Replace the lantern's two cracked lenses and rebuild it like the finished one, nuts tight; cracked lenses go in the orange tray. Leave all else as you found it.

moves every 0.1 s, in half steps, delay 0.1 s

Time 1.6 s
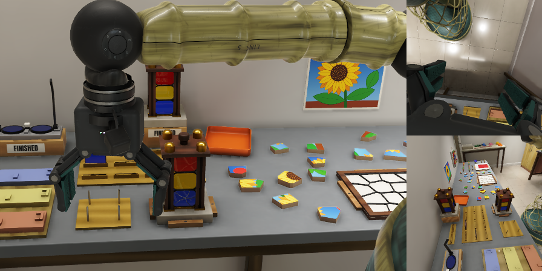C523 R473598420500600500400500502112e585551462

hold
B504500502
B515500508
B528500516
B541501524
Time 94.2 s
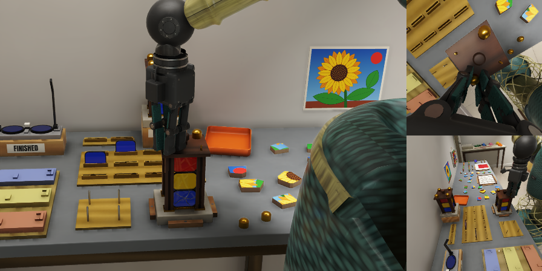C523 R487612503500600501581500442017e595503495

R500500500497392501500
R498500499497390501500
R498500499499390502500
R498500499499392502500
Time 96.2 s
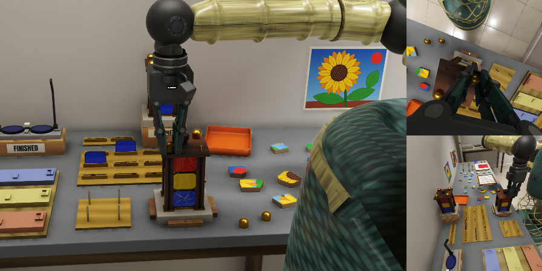C523 R487612504500600500404500471017e603559535

R500500500499398502500
R500500500499396502500e493542510
R500500500500396500500
R500500500500402500500
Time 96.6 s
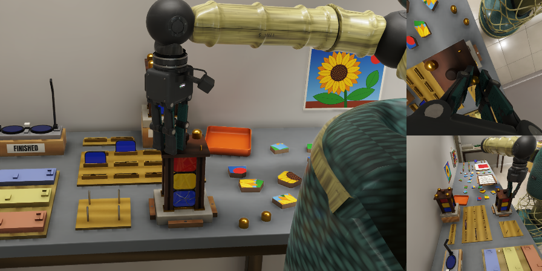C523 R487612504500600500453500412017e602567537

R500500500500440500500
R500500500500478500510
R500500500500498500508
hold
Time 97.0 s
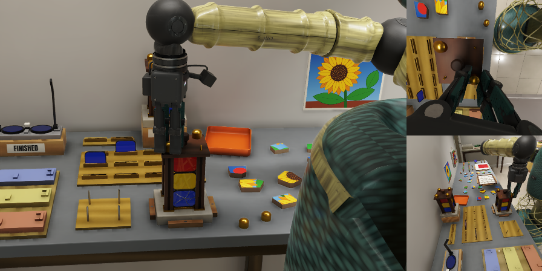C523 R487612504500600500488500401026e601571538

hold
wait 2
R499480497500516500500
R497462496500536500500
R497468496500564500500
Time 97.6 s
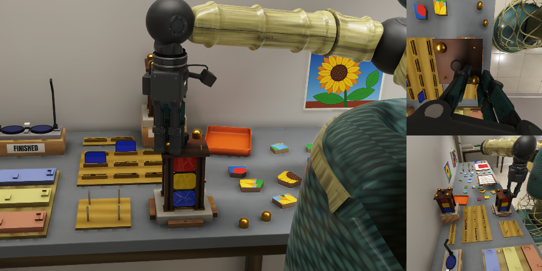C523 R487610504500600500482500402025e601570538

R499490497500588500500
R500500500500600500500e508470493
R500500500500602500500
R500498500500602500500
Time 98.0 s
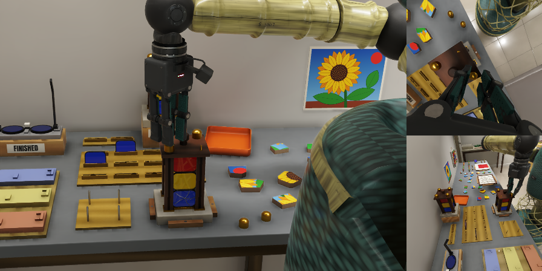C523 R487606504500600500430500429025e602562536

R500500500500602500500
R500500500500602500500
R500500500500602500500e506464487
R500498500500602500500
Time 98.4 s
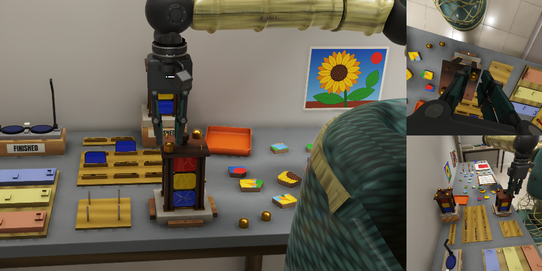C523 R487606504500600500400500498025e603553533

R500498500500602500500
R502500501500602500500
R501500498500600500500
R500498500500602500500
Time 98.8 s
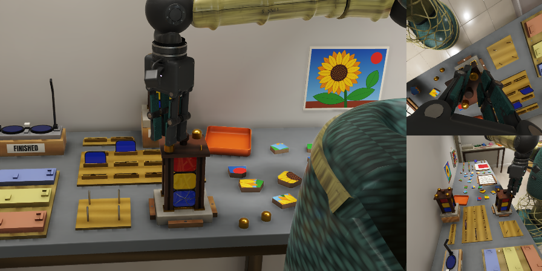C523 R487606504500600500427500568025e604544529

R500498500500602500500
R500500500500602500500
R500500500500602500500
R500498500500602500500
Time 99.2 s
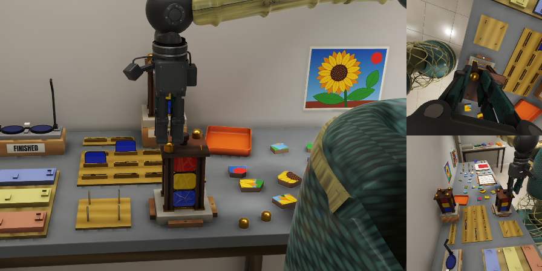C523 R487606504500600500495500600025e604533524

R500500500500598500500
R502514501500576500500
R502528501500548500500
R500526500500524500500
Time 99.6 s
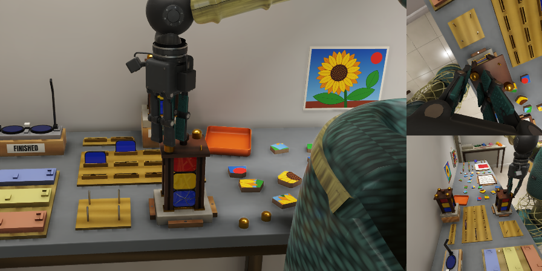C523 R487607503500600500560500580025e603524517

R500514500
R500506500
R500502500
hold
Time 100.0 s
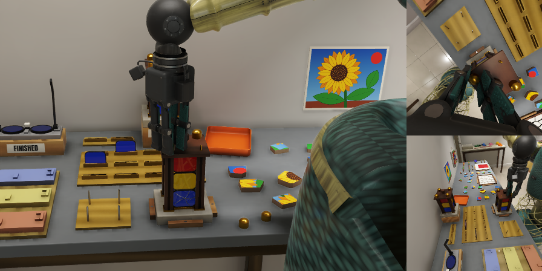C523 R487611504500600500568500573025e602523517

hold
R500500500500500500483
R500500500
hold
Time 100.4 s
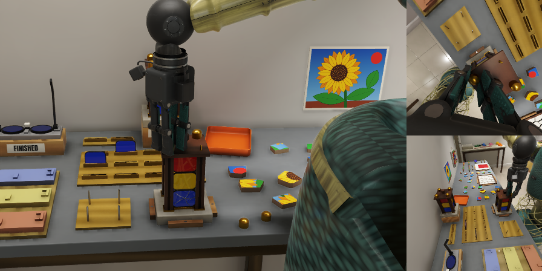C523 R487612504500600500568500573020e602523517

hold
R500500500500476500500
R500500500500436500500
R500500500500408500500
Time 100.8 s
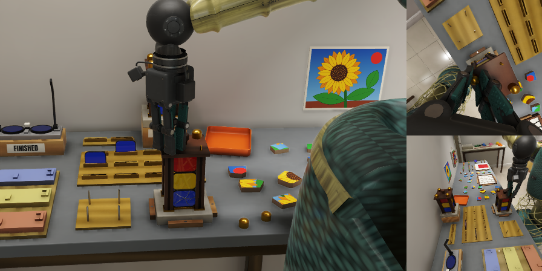C523 R487612504500600500557500582017e603524518

R500500500499400502500
R498500499499398502500
R498500499499398502500
R498500499500398500500
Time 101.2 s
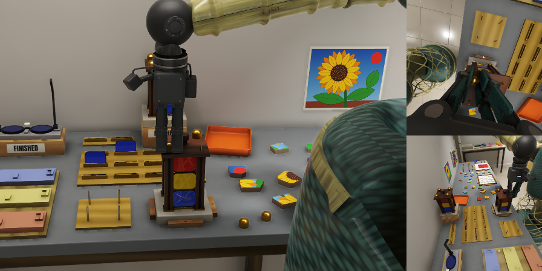C523 R487612504500600500485500599017e604535525

R500500500500398500500
R500500500497400501500
R500500500497400501500
R500500500500398500500
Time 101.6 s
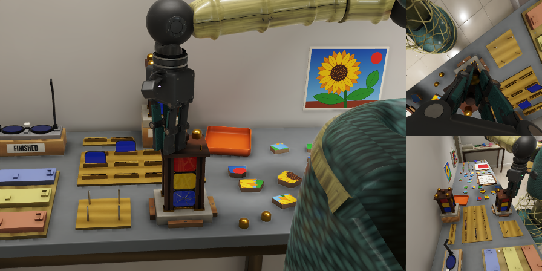C523 R487612504500600500421500562017e604546530

R500500500500398500500
R500500500500398500500
R500500500500398500500
R500500500500400500500e495546515
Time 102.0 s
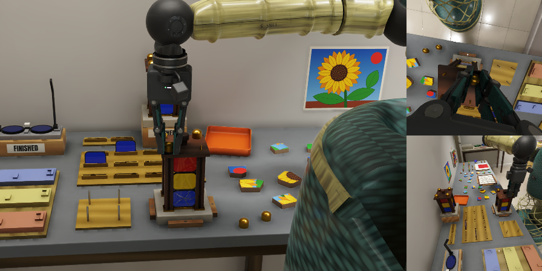C523 R487612504500600500401500489017e603555534

R500498500499398502500
R500498500499398502500
R501500498500398500500
R498500499500398500500
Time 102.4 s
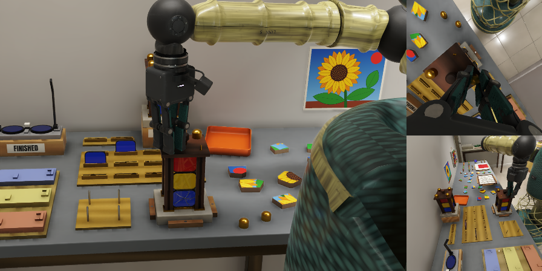C523 R487611504500600500436500424017e603564537

R498500499500398500500
R500498500500414500500
R500494500500438500500
R500494500500464500500
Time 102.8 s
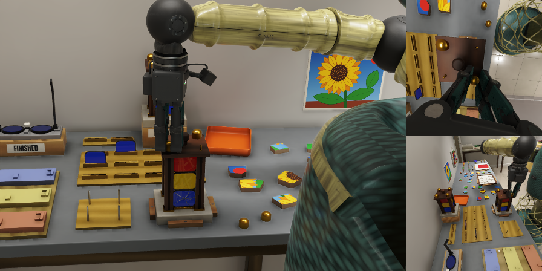C523 R487611504500600500498500400017e601570538

R500496500502486501500
hold
R501498498500500500500
hold
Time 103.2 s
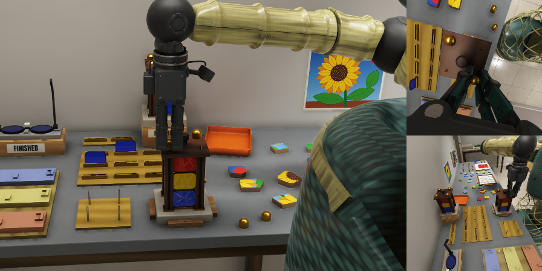C523 R487610504500600500509500400017e601570538

R500488500e500500500
R500466500e497490496
R512452508500508500500
R536450522500520500500
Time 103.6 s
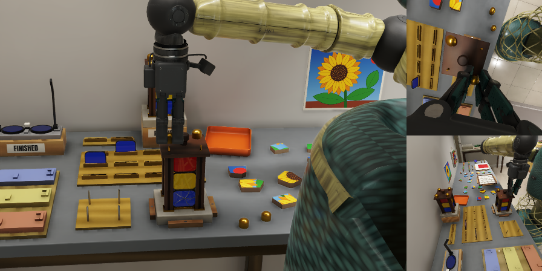C523 R488606504500600500509500400017e601570538

R560460536500536500500
R577476547500556500500
R583496552499568497500
R583518550499570497500
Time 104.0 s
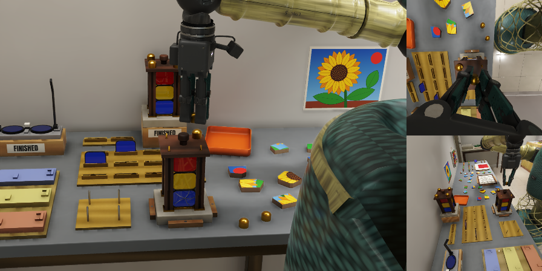C523 R501599513499600500476500403017e614564538

R572542544501570498500e584512506
R557566535500570500500
R543584526498570499500
R530592517498570499500
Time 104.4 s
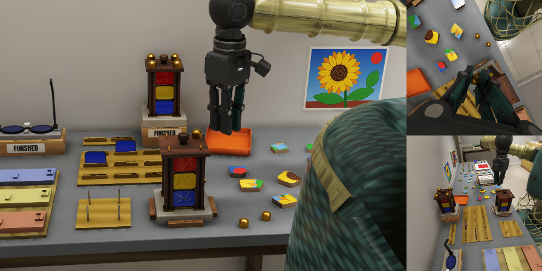C523 R516610521500600500430500429017e632566539

R520596510500570500500
R514598507501570498500e517536506
R509594504500562500500e510540507
R505588503500548500500e505540507
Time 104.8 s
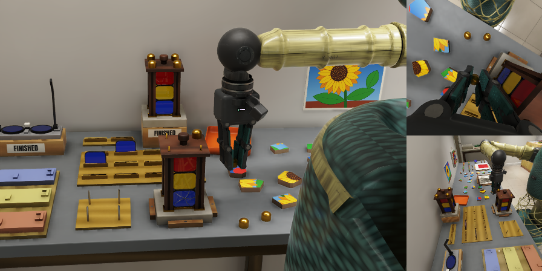C523 R520631524500600500404500474017e639573540

R502574501500532500500
R500558500
R500540500
R501532498502500501500
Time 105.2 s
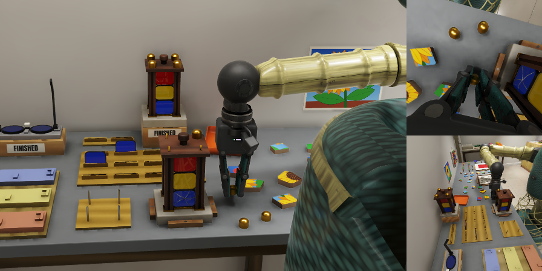C523 R521646524500600499400500493017e639580542

R499522497
hold
hold
hold
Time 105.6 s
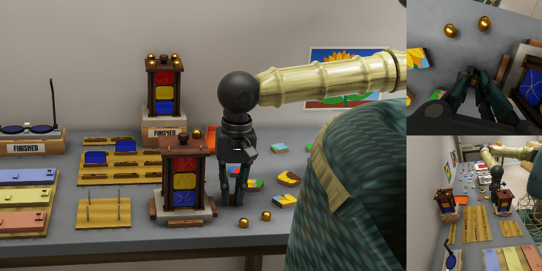C523 R521650524500600500400500493017e639583542

hold
R500500500500500500511
hold
hold
hold
